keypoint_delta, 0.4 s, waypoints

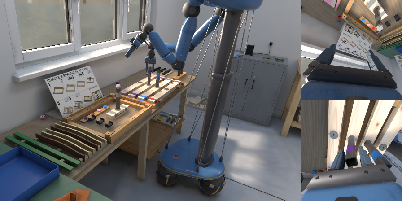R 35 617 1999, 0 100 0, 100 0 -5, 44. L -132 389 1630, -58 82 3, -5 0 -100, 94. Base. Camera 790, 3 41 91, 100 -7 0

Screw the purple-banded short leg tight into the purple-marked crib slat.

R499500500541500496461500504 L500500500 B500500500
